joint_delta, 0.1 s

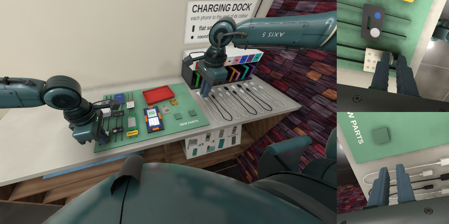R joints 123 55 -118 110 -73 84 -41, 425 -259 107, 1 0 -100, 100 1 1, 12. L joints 116 42 -120 124 100 -69 -14, 362 152 28, -1 -1 -100, -100 -1 1, 12. Torso joints 248. Base. Head -15 47. Camera 106 -21 394, 65 -18 -74, -26 -97 0

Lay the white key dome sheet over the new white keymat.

L500500500500500500500488 B500500500
